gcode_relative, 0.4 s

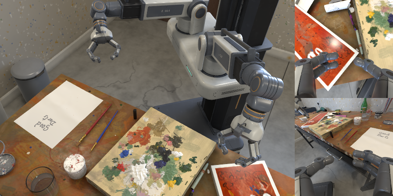R 542 125 105, 5 89 -45, 99 -9 -7, 41, tips 0 -30 130, 12 27 131, -12 27 131. L 233 679 94, 36 34 -87, 48 -87 -14, 33, tips 0 31 130, 12 -20 131, -12 -20 131. Camera 586 1023 836, -16 -65 -74, -97 25 -1

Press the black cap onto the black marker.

T1 G91 G1 X-15.9 Y57.4 Z1.0 A4.9 B0.0 C8.5 S36.5
T1 M100 (thumb) 0.0 0.9 -0.6
T1 M100 (index) 0.0 -0.4 -0.2
T1 M100 (middle) 0.0 -0.4 -0.2
T2 G91 G1 X9.8 Y2.8 Z-6.5 A-3.0 B-0.4 C4.5 S22.1
T2 M100 (thumb) 0.0 -8.3 0.0
T2 M100 (index) 0.0 1.9 0.3
T2 M100 (middle) 0.0 1.9 0.3
